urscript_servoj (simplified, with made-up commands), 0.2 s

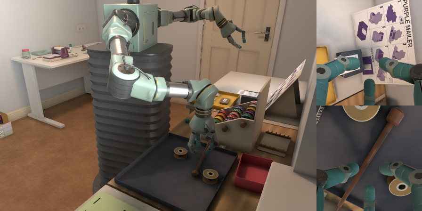R joints 46 59 -64 98 98 -94 -110, 445 -369 67, 1 5 -100, -99 11 0, 36, tips 0 -26 147, 22 13 146, -23 13 147. L joints 92 68 -86 127 80 -98 -75, 538 368 358, 68 18 -71, 68 18 71, 33, tips 0 25 146, 21 -12 147, -22 -12 147. Torso joints 412. Base. Camera 540 -1203 594, -28 88 -39, 95 31 1
right: servoj([0.8100, 1.0354, -1.1136, 1.7100, 1.7038, -1.6337, -1.9283])
right: rq_move(190)
right: set_thumb([0.000, -0.026, 0.147])
right: set_index([0.022, 0.013, 0.146])
right: set_middle([-0.023, 0.013, 0.147])
left: servoj([1.6039, 1.1945, -1.5005, 2.2126, 1.4006, -1.7060, -1.3060])
left: rq_move(195)
left: set_thumb([0.000, 0.025, 0.146])
left: set_index([0.021, -0.012, 0.147])
left: set_middle([-0.022, -0.012, 0.147])
set_torso([0.412])
set_base([0.000, 0.000, 0.0000])

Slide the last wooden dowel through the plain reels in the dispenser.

right: servoj([0.8116, 1.0349, -1.1141, 1.7049, 1.7092, -1.6366, -1.9329])
right: set_thumb([0.000, -0.026, 0.146])
right: set_index([0.023, 0.012, 0.147])
left: set_thumb([0.000, 0.025, 0.147])
left: set_index([0.021, -0.013, 0.147])
left: set_middle([-0.021, -0.013, 0.147])
set_base([0.000, 0.000, -0.0001])
